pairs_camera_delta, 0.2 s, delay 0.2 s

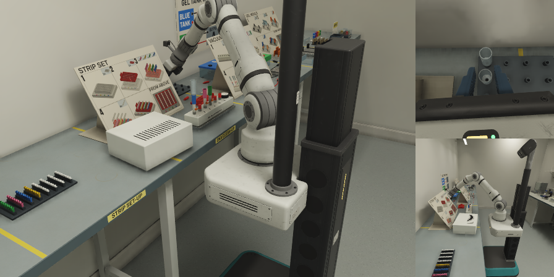R -211 -279 1801, -56 57 60, 47 -38 80, 32. Base. Camera 1463, -2 -90 -43

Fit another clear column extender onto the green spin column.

position x=+1 y=+7 z=+3 rotation rx=+0.1 ry=+0.0 rz=+0.0 | base forward=+0 left=+0 turn_left=+0.0
